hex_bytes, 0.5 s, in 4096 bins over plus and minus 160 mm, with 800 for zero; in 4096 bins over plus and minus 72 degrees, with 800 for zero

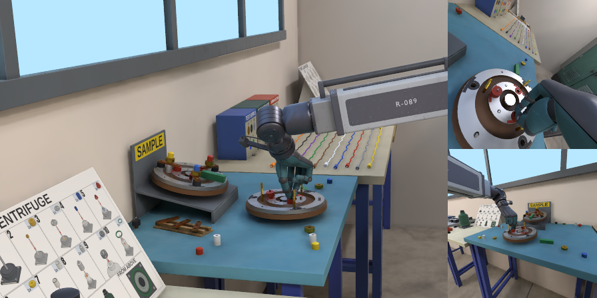R 150 454 1547, 0 100 0, 58 0 81, 0, tips 17 45 120, 24 55 121, 6 47 121, -8 30 72, -17 31 64. Base. Camera 1369, -1 21 98, 100 4 0

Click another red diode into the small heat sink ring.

88784E6CF8008007C7A348006CA81B8048E682780992180A7FA8178587E780C832800800800
